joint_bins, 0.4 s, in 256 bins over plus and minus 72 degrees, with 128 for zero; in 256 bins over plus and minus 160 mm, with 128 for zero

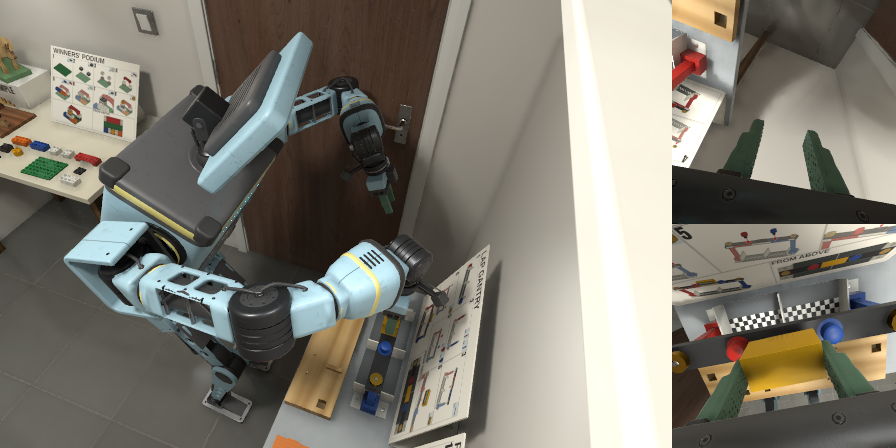R joints 136 14 -110 77 -69 80 56, 568 -63 196, 0 0 -100, 3 -100 0, 71. L joints 120 64 -82 130 -105 88 -107, 469 275 213, 40 2 -92, -13 99 -4, 42. Torso joints 398. Base. Camera 581 -594 1030, -20 66 -73, 94 33 4

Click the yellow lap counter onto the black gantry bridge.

127 127 128 126 128 128 129 143 128 128 128 128 128 128 128 97 128 128 128 128
